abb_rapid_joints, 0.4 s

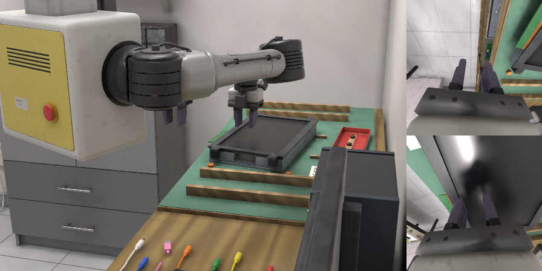R joints 88 10 -103 69 93 -77 42, 606 -15 93, 0 0 -100, 28 -96 0, 34. L joints 75 35 -82 119 78 -95 99, 425 106 120, 0 0 -100, 29 -96 0, 33. Torso joints 336. Base. Camera -688 -1013 586, 70 64 -31, 67 -74 -2
T_ROB_R: MoveAbsJ [88.2,10.2,-102.5,69.1,92.8,-77.2,42.3], vmax, fine, tool0;
T_ROB_R: g_MoveTo 34.2;
T_ROB_L: MoveAbsJ [74.6,35.1,-82.5,119.2,78.3,-94.8,99.5], vmax, fine, tool0;
T_ROB_L: g_MoveTo 32.6;
Set_torso [336.3];
Set_base [0.0,0.0,0.0];

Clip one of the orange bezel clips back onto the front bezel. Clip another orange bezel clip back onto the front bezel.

T_ROB_R: MoveAbsJ [90.2,25.8,-104.4,89.1,90.4,-75.7,46.7], vmax, fine, tool0;
T_ROB_L: MoveAbsJ [73.7,26.7,-83.7,116.6,76.5,-95.4,105.1], vmax, fine, tool0;
Set_torso [334.4];
